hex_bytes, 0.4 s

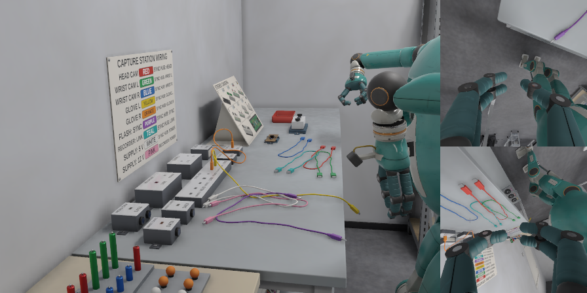R 521 292 1837, -28 67 -69, 80 -24 -55, 19, tips 0 -18 129, 12 17 131, -12 17 131. L 331 342 860, 14 98 11, -4 -10 99, 22, tips 0 20 145, 12 -19 147, -12 -19 146. Base. Camera 1275, -1 24 97, 100 3 0

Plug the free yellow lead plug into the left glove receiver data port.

800800800800800800DA7800800800800800800800800800800800800800800800D2F80080080080080080080080080078E682735
